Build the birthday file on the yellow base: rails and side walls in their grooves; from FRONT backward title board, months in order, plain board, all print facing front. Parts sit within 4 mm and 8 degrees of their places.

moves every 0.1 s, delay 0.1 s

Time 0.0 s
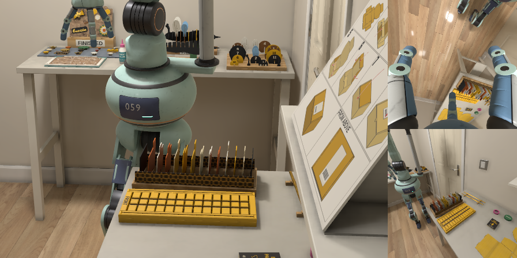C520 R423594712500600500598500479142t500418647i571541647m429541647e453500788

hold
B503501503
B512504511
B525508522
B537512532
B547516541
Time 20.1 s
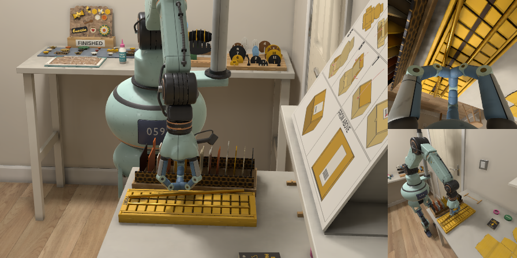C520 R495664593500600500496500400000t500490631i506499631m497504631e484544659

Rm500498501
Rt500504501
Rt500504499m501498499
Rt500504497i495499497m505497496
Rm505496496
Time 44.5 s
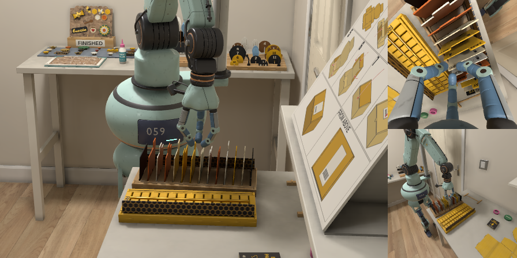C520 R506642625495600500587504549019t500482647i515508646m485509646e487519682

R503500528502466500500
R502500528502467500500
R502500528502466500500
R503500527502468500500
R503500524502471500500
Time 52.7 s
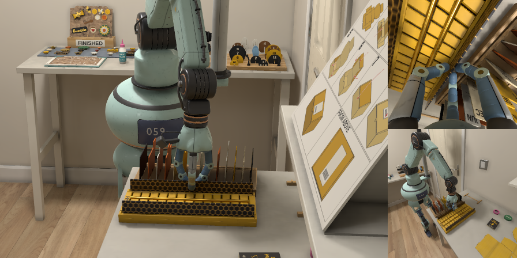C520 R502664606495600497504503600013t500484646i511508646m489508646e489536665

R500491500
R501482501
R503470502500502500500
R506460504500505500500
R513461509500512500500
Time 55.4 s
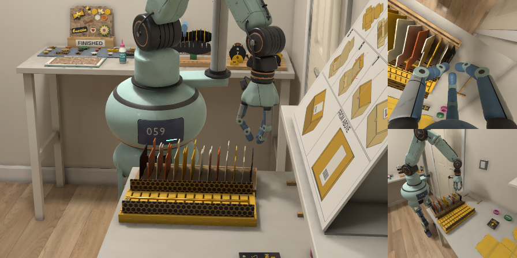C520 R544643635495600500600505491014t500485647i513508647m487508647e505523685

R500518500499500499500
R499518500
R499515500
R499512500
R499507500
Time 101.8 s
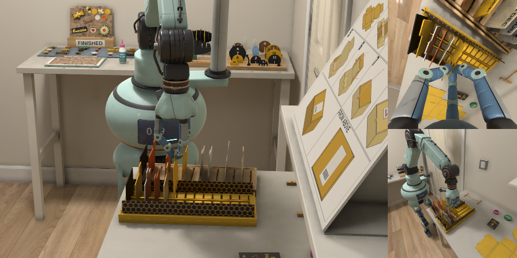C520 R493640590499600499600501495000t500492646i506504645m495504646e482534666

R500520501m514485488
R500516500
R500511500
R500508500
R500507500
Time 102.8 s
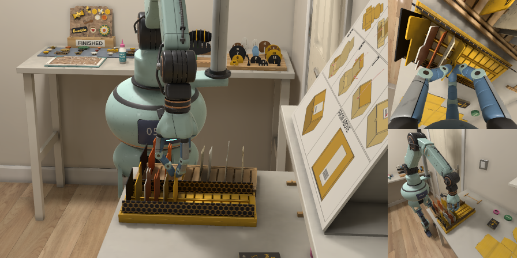C520 R493649591499600498600501496000t500491646i506504645m494504646e483537663

Rt500510495i492492494m509491494
Rt500502499i498499499m502498499
Rt500498500i501501500m499501500
Rt500497500i503502500m497502500
Rt500496499i503501499m496502499
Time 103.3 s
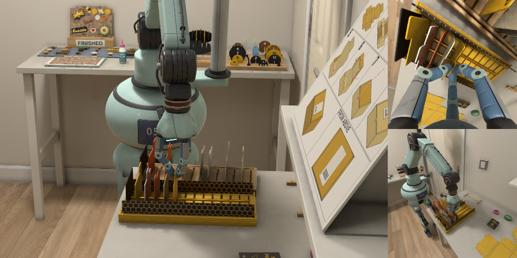C520 R493649591499600498600501496002t500490647i507505646m494504647e483537663

Ri503501500
Rt500498500m496502500
Ri502501501
R500497500i502501501m497501501
R500487500i502501501
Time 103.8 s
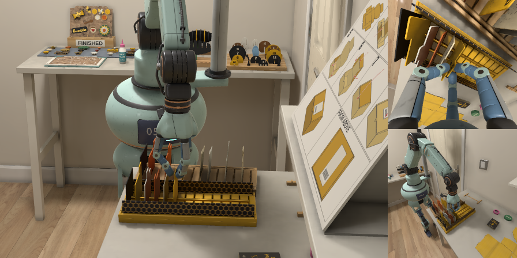C520 R493649591499600498600501496011t500486646i510506645m489507646e483537663

R504481506i502501501
R515484521501501501500
R526491536501502502500
R532495543501502502500
R532498544501502501500
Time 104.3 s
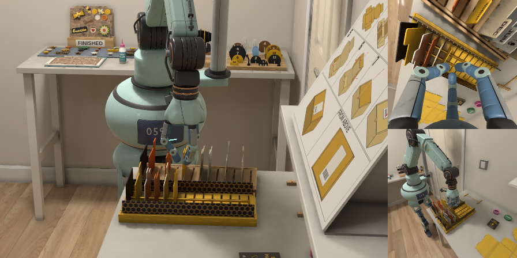C520 R501643602497600499600503494013t500485647i513507647m487507646e487527673

R531500543501502501500
R528501539501502501500
R521503529
R512503517501501500500
R505502507
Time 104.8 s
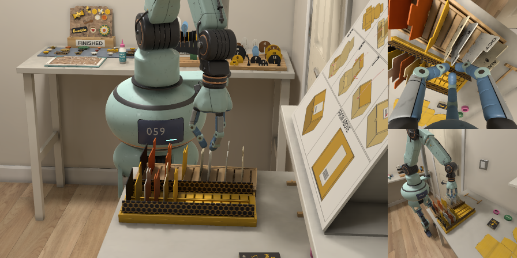C520 R514643621495600499599505491013t500485647i513507647m487507646e491521681

hold
hold
R499506499
R499513499
R499515499
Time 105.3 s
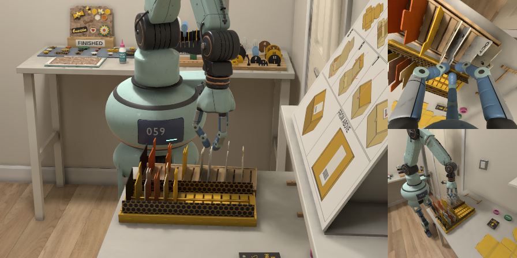C520 R515644622495600500599505491013t500485647i513507647m487507646e492522681

R499512500
R499506500500499500500
hold
R500500500
hold
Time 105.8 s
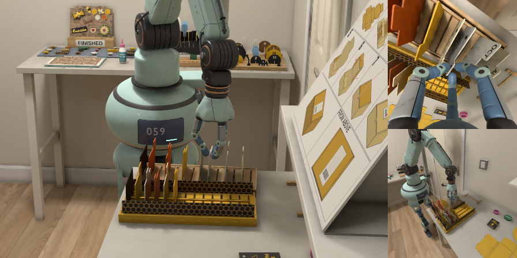C520 R515649622495600500600505492013t500485647i513507647m487507646e493524678

Rt500505500i496497500m504498500
hold
Rt500505500i495497500m504497500
Rt500505500i495497500m504497500
Rt500500499i495497500m505497500
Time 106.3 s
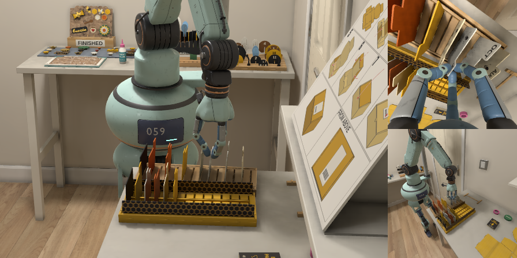C520 R515649622495600500600505492005t500490647i509505647m491506647e493524678

Rt500502499i498498499m502499499
Rt500508496i491494494m508495494
Rt500515492i485491488m514491489
R500499500t500518490i481488485m518488486
R500492500m517489487
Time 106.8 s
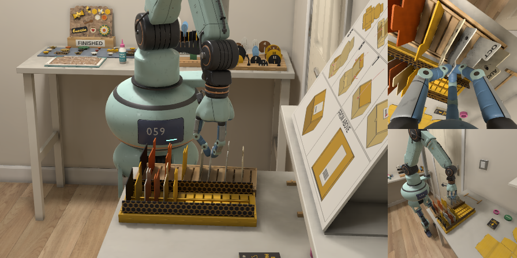C520 R515649622495600500600505492000t500491646i506504646m494504646e493524678

R501482500i483488487
R502469499t500516491
R501459498m516488488
R498454491
R493456481
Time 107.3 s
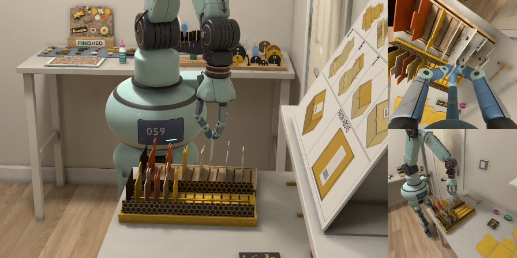C520 R515634621495600500600505492000t500492646i505504646m494504645e491519684

R487467468500499499500
R482481459500498498500
R479492454500498498500
R478499452500498498500i484487487
R479506454
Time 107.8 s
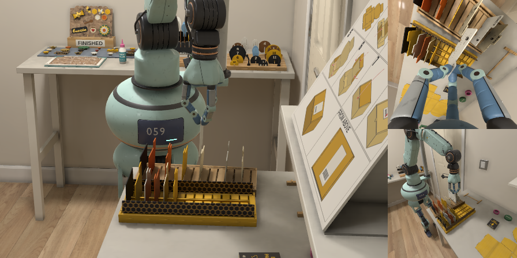C520 R507621601498600500600502494000t500492646i505504646m494504645e487521679

R480512456499499499500
R483525464499499498500
R488535475499499499500
R494532487
R498523495i484486487m515487488
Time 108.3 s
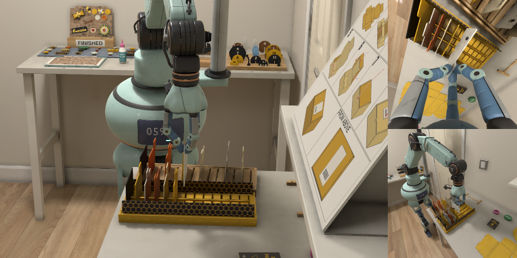C520 R498635582500600500600500496000t500492646i506504646m494504645e484540662

R500511500
hold
hold
hold
R500507499
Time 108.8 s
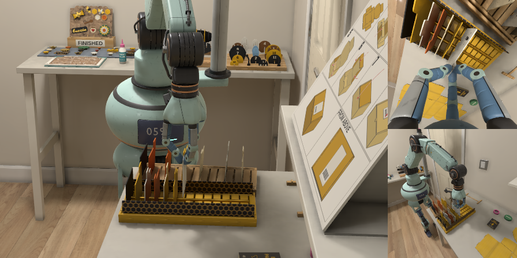C520 R498638582500600500600500496000t500492646i506504646m494504645e484540661

R500515499501500500500
R500520499
R500520500
R500516500i485485487
R500510500
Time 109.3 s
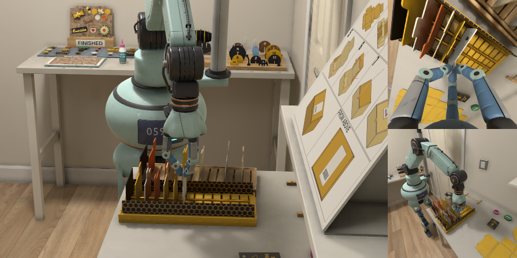C520 R498646582500600501600500496000t500492646i506504646m494504645e484544659

R500508500t500517490m514487489
R500508500
hold
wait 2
Rt500513493i488490491m511490492
Rt500504498i496496498m504496498
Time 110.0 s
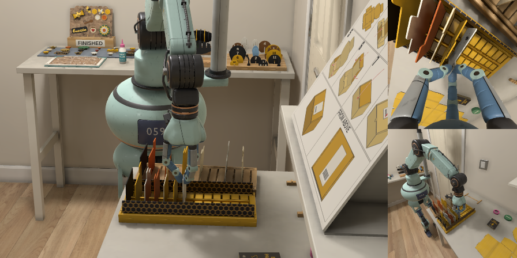C520 R498650582500600501600500496000t500491646i506504646m494504645e485546657

Rt500499500i501500500m499500500
Rt500497500i503501500m497501500
Rt500496499i504502499m496502499
hold
Rt500498500
Ri503502501m498501501
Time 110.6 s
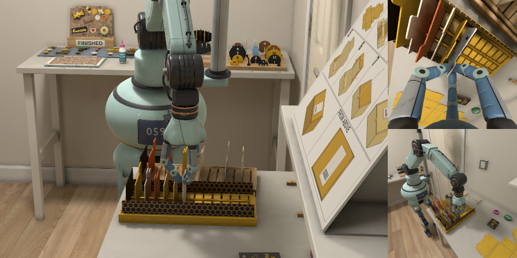C520 R498650581500600501600500496008t500486646i510506645m490506645e485546657

R500499500m498501501
R500492500i502501501m498501501
R500484502m498501501
R496483515t500499500i501500500
R491486529
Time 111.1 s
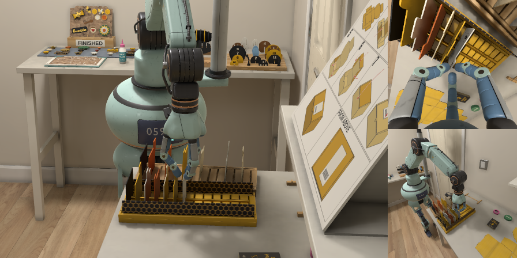C520 R498645582500600500600500496012t500486647i512507646m488507646e484544659

R487492540500501501500
R486497545
R485500548501501502500
R485500548501502502500
R485500548
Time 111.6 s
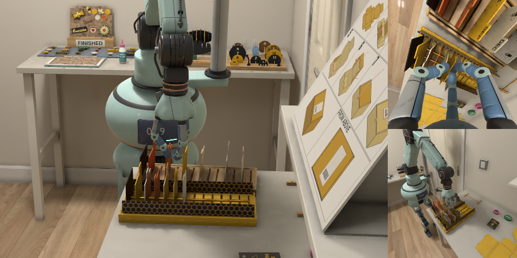C520 R490642605498600500600502495014t500485647i513507646m487507646e481527671

R485500548501501501500
R485500547501501502500
R485500548500501502500
R486500545500501501500
R487500542501502501500
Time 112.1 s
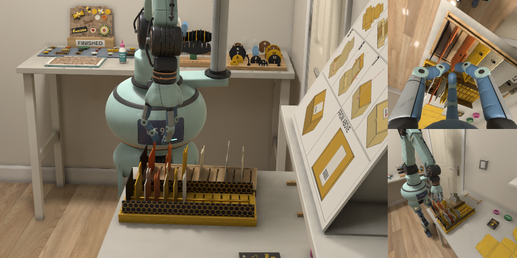C520 R482642630496600499600504492014t500485647i513507646m487507646e478515686

R490502532
R494504519501500501500
R497503508
hold
R500500500
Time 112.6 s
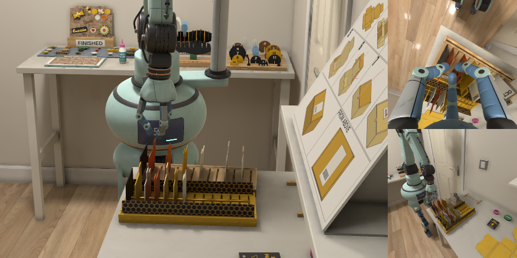C520 R477643642495600500599505491014t500485647i513507646m487507646e476510694

hold
R500501500
R500506500
R499512500
R499514500
R499512500
hold
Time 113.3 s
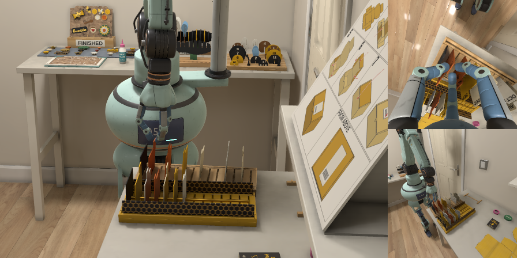C520 R477647642495600500599505491014t500485647i513507646m487507646e476512691

R500502500
hold
hold
Rt500505500i496498500m504498500
hold
Rt500505500i496498500m504497500
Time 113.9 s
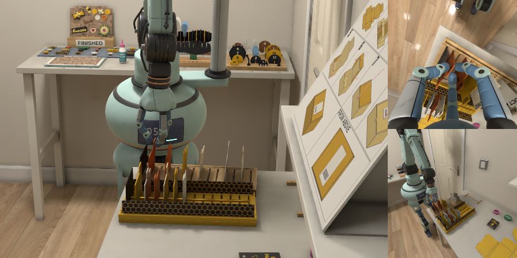C520 R477649642495600500599505491012t500486647i512507646m488507647e476513689

Rt500505500i496498500m504497500
Rt500501500i496497500m504497500
Ri495497500m500500499
Rt500504498i496497498m504497498
Rt500512494i490494493m511493493
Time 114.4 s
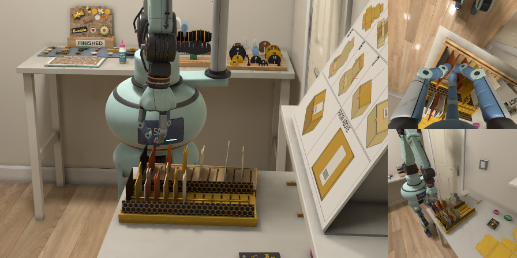C520 R477649642495600500599505491003t500489647i507505648m492505647e476513689

Rt500517491i484490488m518489488
Rt500518490i482488486m520488486
R500498500m519488486
R500491500
R501481500m518488487
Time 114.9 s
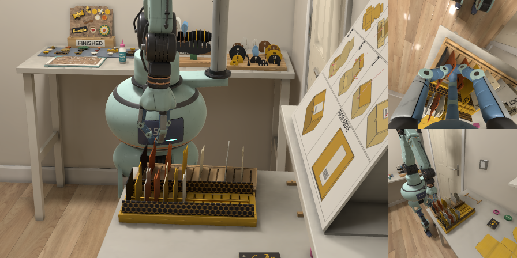C520 R477648642494600501599506491000t500492646i505504646m494504646e476512690

R502467500
R504456499
R506450495
R509452488
R515460476500499499500
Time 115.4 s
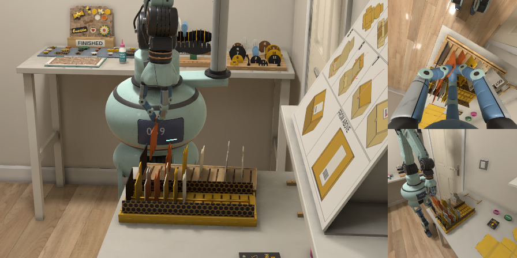C520 R479627641494600500599505491000t500492646i505504646m494504646e475505706

R521471464i483487486m517487487
R525485456500499498500
R526495453500498498500
R526500452500498498500
R527503452499499498500
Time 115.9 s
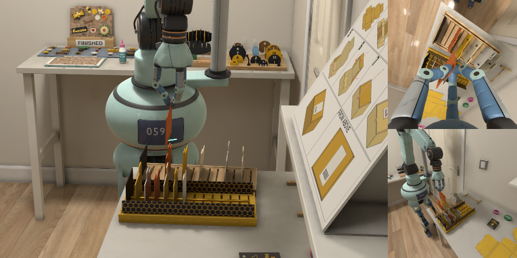C520 R492616620497600500600503494000t500492646i505504646m494504646e480511692

R525511455499499498500
R522522460499498498500
R516535470499499498500
R510544482
R504539492
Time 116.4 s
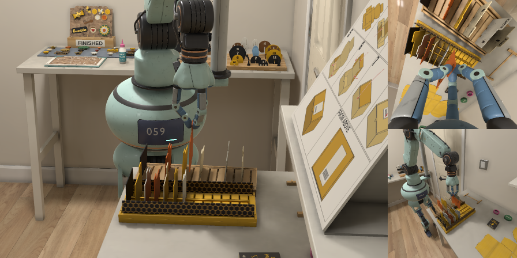C520 R503625601500600500600500496000t500492646i505504646m494504646e485523677

R501527498
R500512500
R500504501m516486487
hold
hold
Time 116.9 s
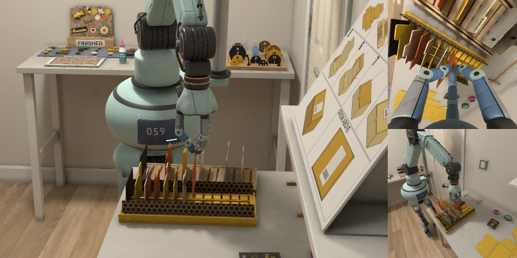C520 R505638599500600500600500495000t500492646i505504646m494504646e486529671

R499507500499499500500
R498514500498498500500i484486486
R499519500498499500500
R500520500
R500517500
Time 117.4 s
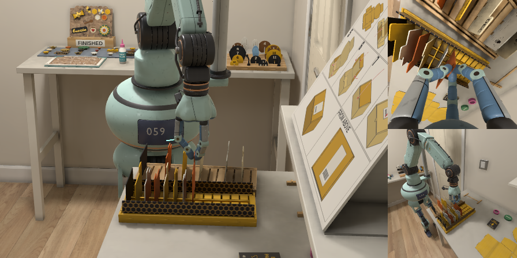C520 R504643599500600498600500497000t500492647i505504646m494504646e486530670

R500511500
R500508500
R500507500
R500504500
hold
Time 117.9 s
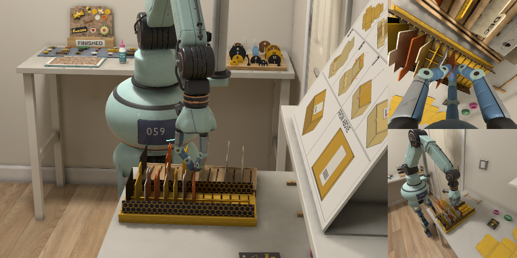C520 R504650599500600497600500497000t500492647i505504646m494504646e487533667

R500501500
hold
Ri485486487m515486487
hold
Rt500514492i487489490m513489490
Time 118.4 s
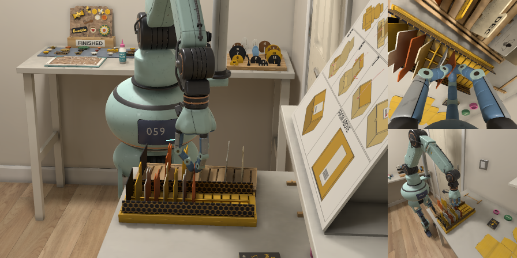C520 R504650599500600497600500497000t500492647i505504646m494504646e487533667

Rt500505497i495496497m505495497
Rt500499500i501500500m499500500
Rt500497500i502502500m497502500
Rt500496500i504502500m496502500
Rt500495499i506503500m495503500
hold
Rt500499500
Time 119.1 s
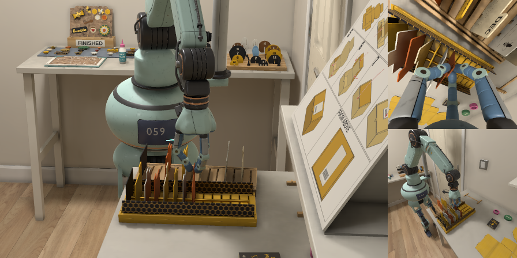C520 R504650599500600497600500497008t500486647i509506646m490506646e487533667

R500499500
R500492500
R501484501
R510482510
R521485520500501500500
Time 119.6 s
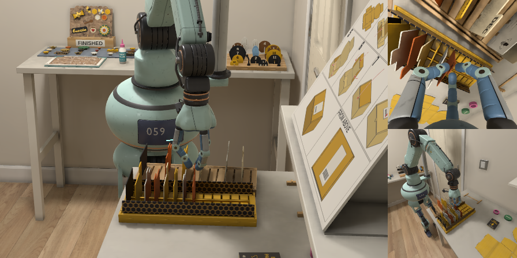C520 R504647599500600497600500497013t500485647i513508646m488507646e487531669

R530492528501502500500
R535497532501502500500
R536499533501502500500
R537500534501502499500
R536500533501502499500
